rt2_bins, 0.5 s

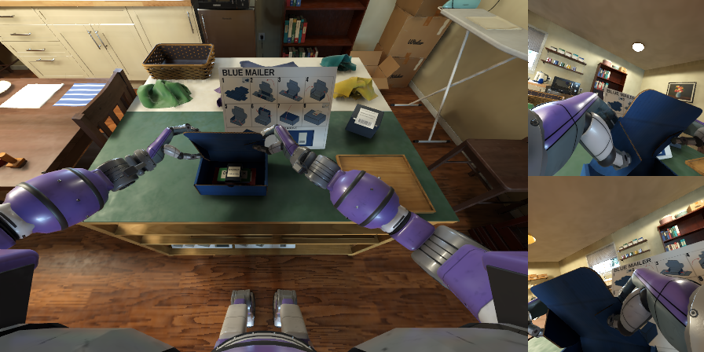R 490 24 173, 23 87 -43, 88 0 47, 1, tips 14 32 123, 21 48 125, 3 48 124, -12 54 120. L 485 206 168, 23 -87 -44, -88 0 -47, 52, tips 16 -10 125, 21 -77 126, 4 -77 125, -12 -78 122. Base. Head 0 57. Camera 100 0 578, 54 0 -84, 0 -100 0

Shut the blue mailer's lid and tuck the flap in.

0 128 128 128 128 128 128 255 128 128 128 128 128 128 128 129 128 128 128 128 125 144 127 128 128 128 128 128 127 128 128 128 128 128 128 128 128 128 128 128 128 128 128 128
